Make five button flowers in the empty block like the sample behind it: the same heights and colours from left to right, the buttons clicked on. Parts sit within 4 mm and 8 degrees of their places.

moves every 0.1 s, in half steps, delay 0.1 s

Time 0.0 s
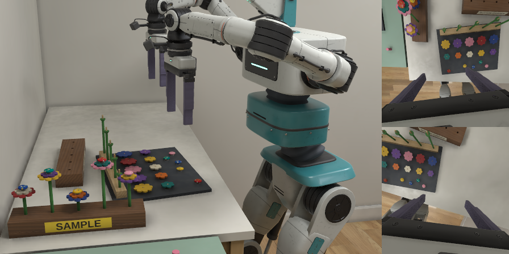C518 R469588666500600500464500593128e516514725 L492591566500600500463500593128e544530512

hold
R500494500 L500494500
R500480500e500482500 L500480500e500482500
R500464500e500464500 L500464500e500464500
R500458500e500456500 L500458500e500456500
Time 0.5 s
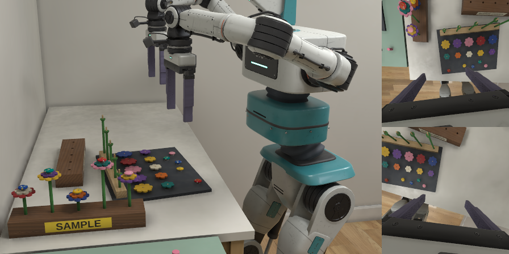C518 R469585666500600500464500593128e516513725 L492588566500600500463500593128e544528512

R500462500e498460500 L500464500e500460500
R500474500e498470500 L500474500e500470500
R500490500
hold
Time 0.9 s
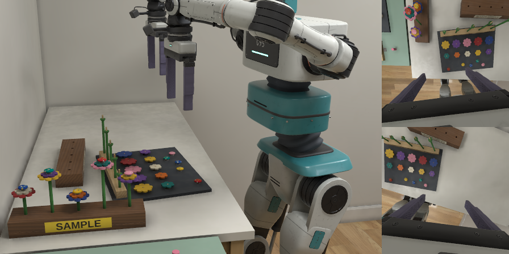C518 R469578666500600500464500593128e516504725 L492581566500600500463500593128e544520512

hold
hold
hold
B500500502
B500500512
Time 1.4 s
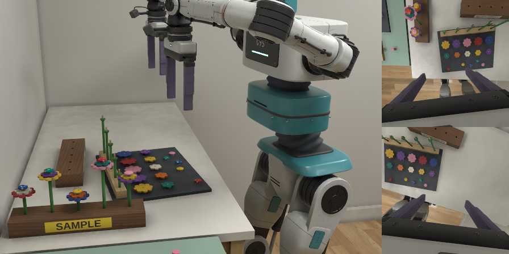C518 R469578666500600500464500593128e516504725 L492581566500600500463500593128e544520512

B500500529
R501500496 B500500546
L501500496 B500500557
B500500563
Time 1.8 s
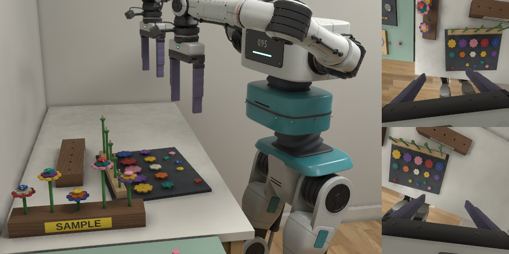C518 R465578654500600500454500589128e508504719 L498581557500600500454500589128e553520509

R498500500 B500500562
L502500501 B500500554
R500500500 B500500541
R501500503 L499500502 B500500525
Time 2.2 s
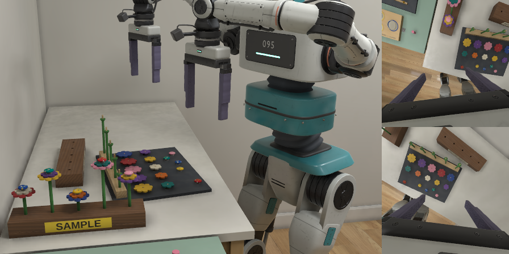C518 R461578632500600500439500580128e491504703 L511581542500600500439500579128e574520504

hold
R500500504 L497500503
hold
L500500500
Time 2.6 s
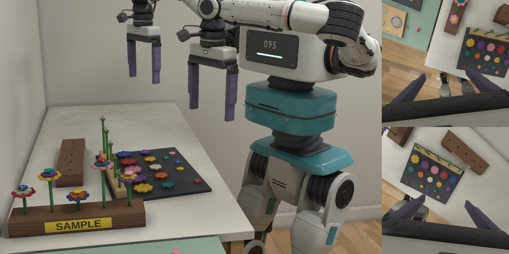C518 R461578629500600500437500578128e488504699 L513581540500600500437500578128e579520504

hold
hold
hold
L506500483500496500500
L512500464500490500500
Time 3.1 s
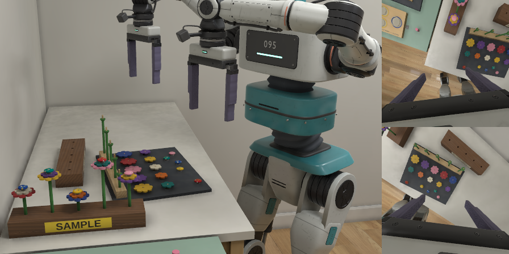C518 R461578629500600500437500578128e488504699 L513581540500600500437500578128e579520504

L519500443500484500500
L525500430500480500500
L524500438500482500500
L518500455500486500500
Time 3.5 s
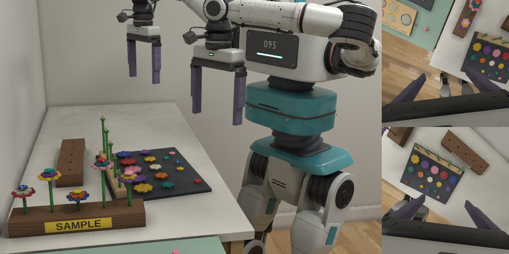C518 R461578629500600500437500578128e488504699 L517581528500600500429500570128e586521500

L508500477
hold
hold
hold
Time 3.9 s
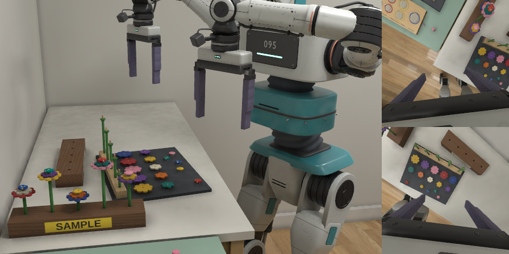C518 R461578629500600500437500578128e488504699 L519581522500600500425500566128e590522498

hold
R503502497499504497500
R509502495495508496500 L500500500
R515504491491514491500e504506511
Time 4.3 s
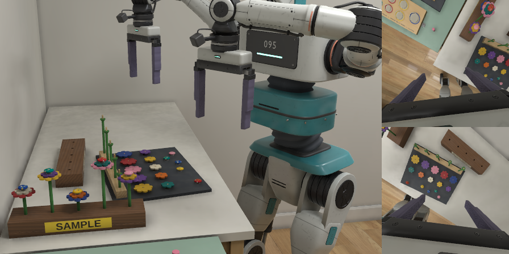C518 R462578629501600499439501579128e488504699 L519581522500600500425500566128e590522498

R521504488486520487500e507506514
R527504484484526482500e506508516
R532502477481532478500e505512518
R536500470479538473500e505516522
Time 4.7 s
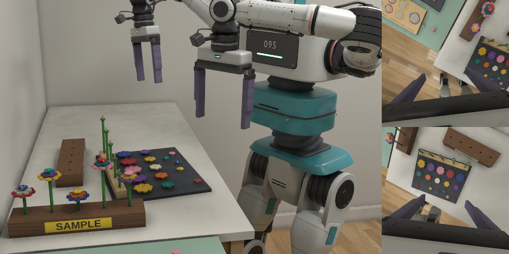C518 R467579625511599488454516587128e489506702 L519581522500600500425500566128e590522498

R538494464477542468500e506520525
R539486458475548462500e507522527
R539478452474554455500e508526530
R535468446473558448500e508530530
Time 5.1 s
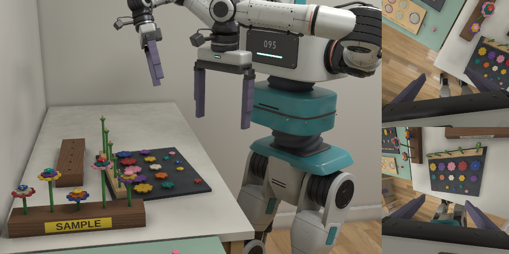C518 R474577618525591468486537592128e490510707 L519581522500600500425500566128e590522498

R529458441473560439500e507536529
R521446439474562431500e505540528
R510436439475564423500e505542528
R496428441475564414500e505546528
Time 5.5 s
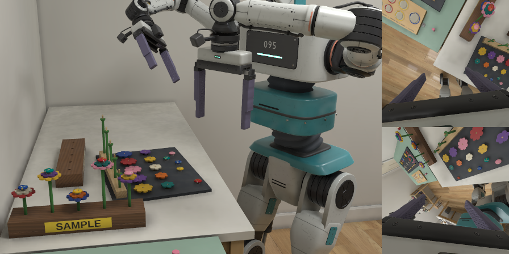C518 R481566604539562432554544572128e492517714 L519581522500600500425500566128e590522498

R481424445476562403500e502552525
R464424453478558393500e499556522
R448428459480554384500e495558515
R436440467483548376500e493556510
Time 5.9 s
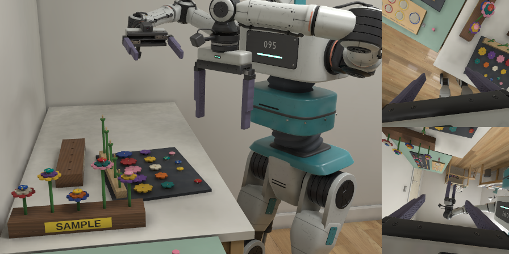C518 R475550593532519407595492531128e492528719 L519581523500600500425500566128e590522498

R426458473485540368500e489558504
R421480475486534362500e486560498
R422508474487526358500e483560494
R431536469490520353500
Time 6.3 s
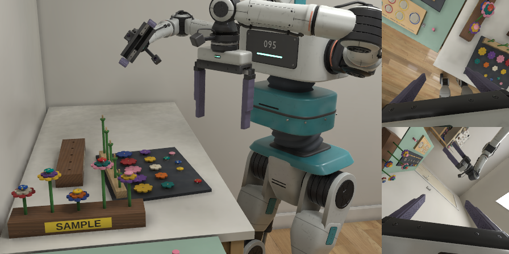C518 R459543587506488401548413513128e490540720 L519581523500600500425500566128e590522498

R446562465494514348500
R468586455498506348500e474552475
R492606444503502348500e467544465
R522620433512500347500e461540456
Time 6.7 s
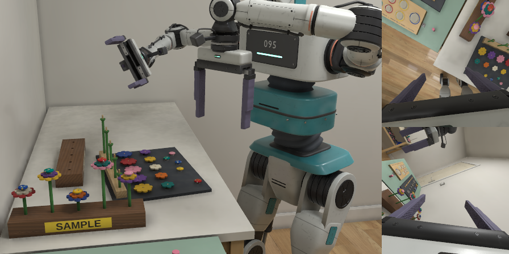C518 R450558578484492402442420516128e485552716 L519581523500600500425500566128e590522498

R551624426522496359500e459534444 Le499500502
R565610429529494382500e456522436 Le499498502
R564588437535494408500e454510431
R558568445539496432500e456498427
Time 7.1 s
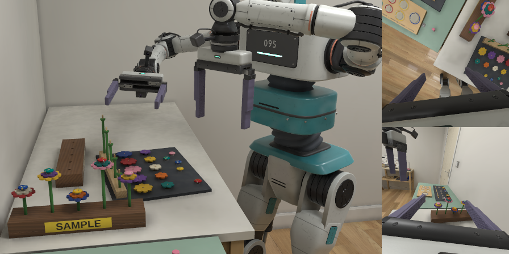C518 R461583562494523403400504507128e476560704 L519581523500600500425500566128e590522498

R547552453542496451500e459486425
R538542464544496465500e463472426
R530538478544498476500e469466427
R523532488545500483500e474454431
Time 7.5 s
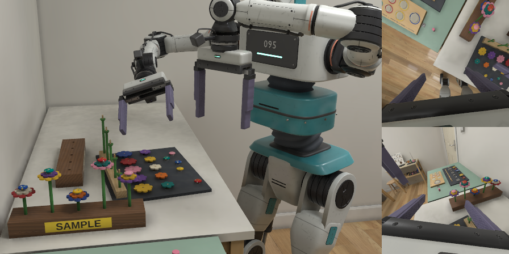C518 R471594553509551415407535511128e467557687 L519581522500600500425500566128e590522498

R516524498545502487500e479448434
R509518509545506492500e486446439 Le500498500
R505514518544508496500e492442444
R497506525542510499500e497442448
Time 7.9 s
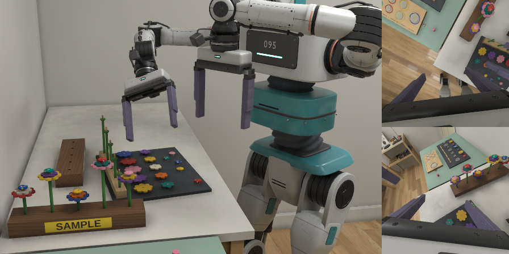C518 R474599553512576436411537527128e463547673 L519581522500600500425500566128e590522498

R491498529539512500500e502442452
R488492532536512503500e506442459
R485488533534514507500e509444460
R484484535532514508500e512446464
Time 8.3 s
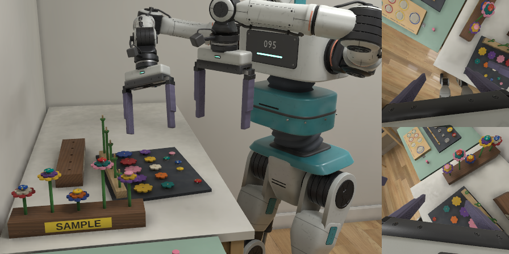C518 R472599560507591459414526544128e463534663 L519581522500600500425500566128e590522498

R483480534528514506500e514450473
R483478532524514506500e514456478
R485478528521512507500e514462480
R487478525518512508500e513466482
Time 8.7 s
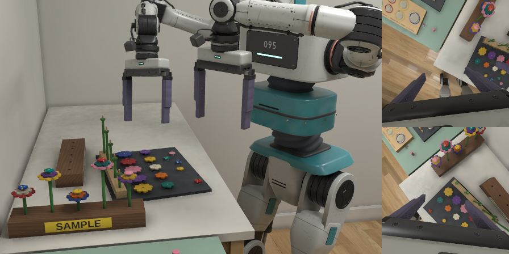C518 R468594567498598478419511557128e466523657 L519581522500600500425500566128e590522498

R488480521515510507500e512472483
R490484517511508505500e509478489
R492490512507506503500e507484494
R497494507505504502500
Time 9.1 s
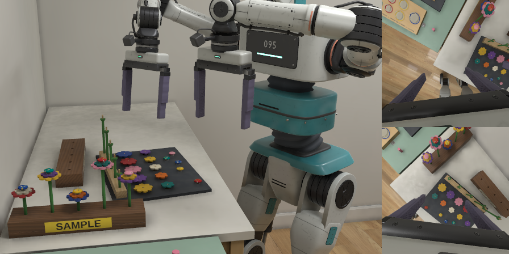C518 R466590571493599488423502563128e468517654 L519581523500600500425500566128e590522498

hold
R500498500
hold
hold
R494512493499504502491
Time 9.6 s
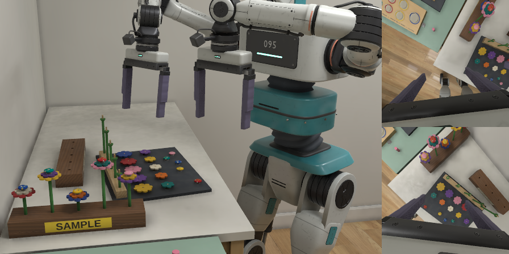C518 R466590572492599490423500564128e469516653 L519581523500600500425500566128e590522498

R487528485497510503469
R480550476496518505500
R474566466495526506460
R470576460494530508470
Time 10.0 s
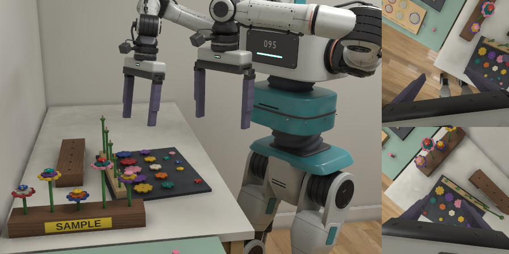C518 R462598568488599489430499572090e469518650 L519581523500600500425500566128e590522498

R466580458494530508467e501528450
R467578461494530508500e503530449
R470570464494528508489e504534453
R477554472495522506500e505526465
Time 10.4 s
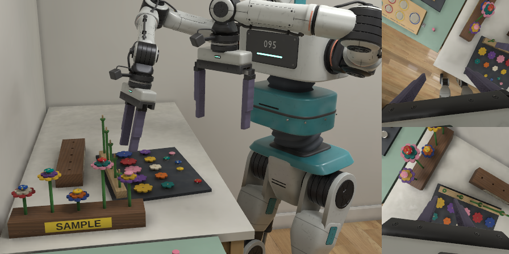C518 R455615559480597489449499586041e469525639 L519581522500600500425500566128e590522498

R484534482496514505500
R493516490
R497504497
hold
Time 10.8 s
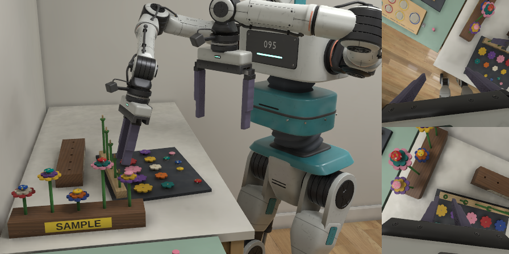C518 R453621556477597489457500590040e469529633 L519581522500600500425500566128e590522498

R500500500
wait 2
R496512500500500500497
R492524499500500500493
R491534496
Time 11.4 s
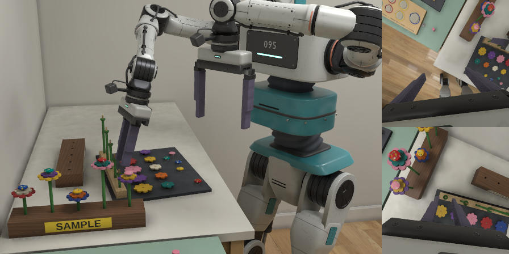C518 R452622556476597489456500590040e469530633 L519581523500600500425500566128e590522498

R489540495
R491538496
R493526497
R496514498
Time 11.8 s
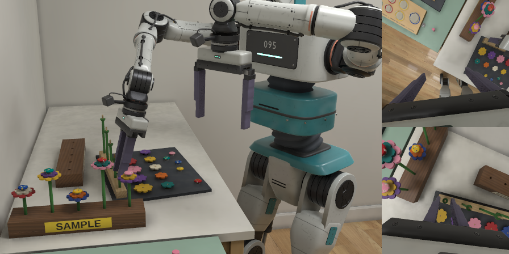C518 R450631555477597489456500590033e469535631 L519581522500600500425500566128e590522498

hold
hold
R500498500500500500477
hold
hold
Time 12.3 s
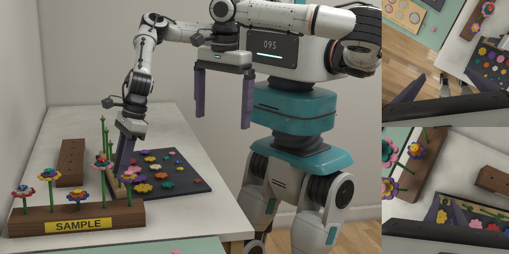C518 R450632555476597489456500590033e469536631 L519581522500600500425500566128e590522498

hold
hold
hold
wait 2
R500484500
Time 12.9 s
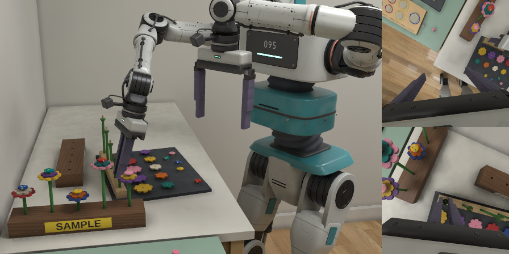C518 R449632555476597489456500590017e469536631 L519581522500600500425500566128e590522498

R497464501e501476507
R490450507e501468513
R477446516
R449462534
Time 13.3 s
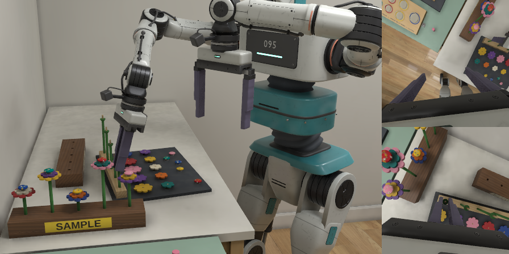C518 R448625555476597489456500590017e469532633 L519581522500600500425500566128e590522498

R423484553 L500500500
R415496567e483504556
R418494570e487502558
R422492575e489502559
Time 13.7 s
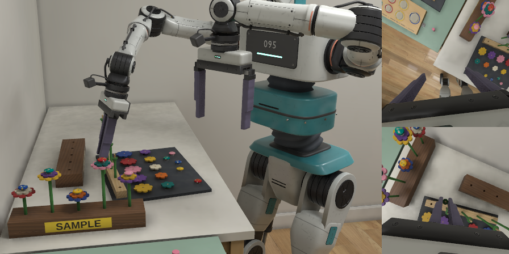C518 R434620566477597489456500590017e466531643 L519581522500600500425500566128e590522498

R425492578500502500500
R428494582
R433494584
R440492589e499504561
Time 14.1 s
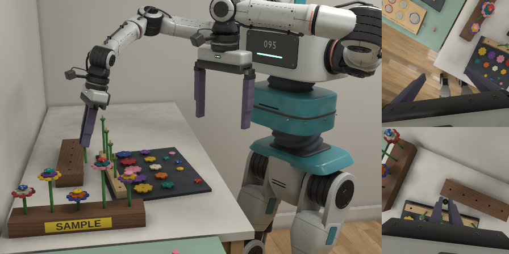C518 R418618583477597489457500590017e464533656 L519581522500600500425500566128e590522498

R444492591e503500561
R449494589e503506556
R458498584e506504551
R471510559e504510535
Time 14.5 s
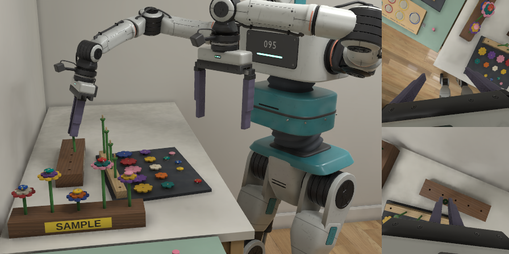C518 R405617602477597488457501590017e464534669 L519581522500600500425500566128e590522498

R483518532e502510516
R494516513
R498506504
hold
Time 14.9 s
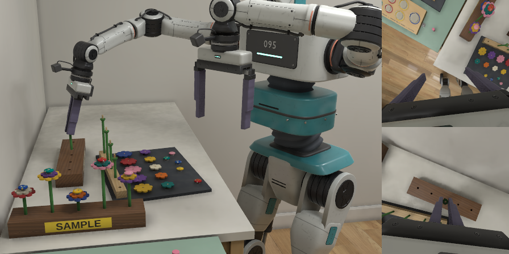C518 R401619611477597489457500590017e464536674 L519581522500600500425500566128e590522498

R500500500
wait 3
R500512500501500503500
R500522500501500507500
R500524500502500505500
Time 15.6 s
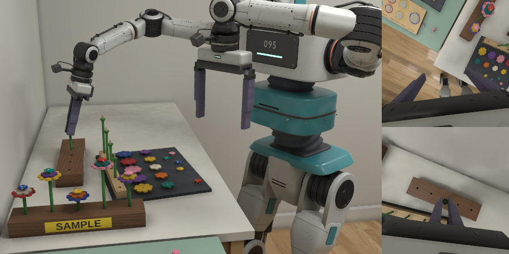C518 R401620611476596489457500590017e464536674 L519581522500600500425500566128e590522498

R500522500501500503500
R500524500e497522501
R500530500
R499530502
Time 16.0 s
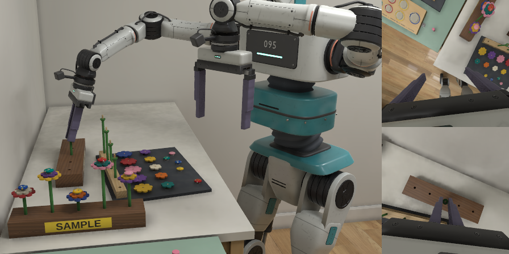C518 R401626611473596490457497590017e464539674 L519581522500600500425500566128e590522498

R500524500
R500514500
hold
R500502500
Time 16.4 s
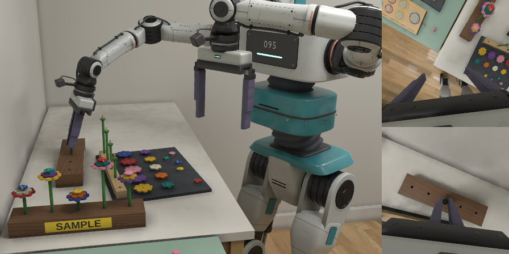C518 R401631611473596490457498590017e463541674 L519581522500600500425500566128e590522498

hold
hold
hold
R500502500500500500515
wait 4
